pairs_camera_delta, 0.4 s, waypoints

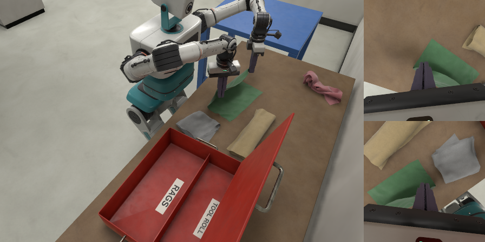R 180 -124 1146, 3 67 74, -99 10 -5, 2. L 356 -263 1264, 3 68 73, -2 73 -68, 2. Base. Camera 904, 1 -65 -76

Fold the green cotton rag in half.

R: position x=+30 y=+46 z=+6 rotation rx=+2.0 ry=-1.1 rz=+2.1 grip=-1 | L: position x=+34 y=+47 z=+6 rotation rx=+2.2 ry=-0.7 rz=+2.0 grip=-1 | base forward=+0 left=+0 turn_left=+0.0
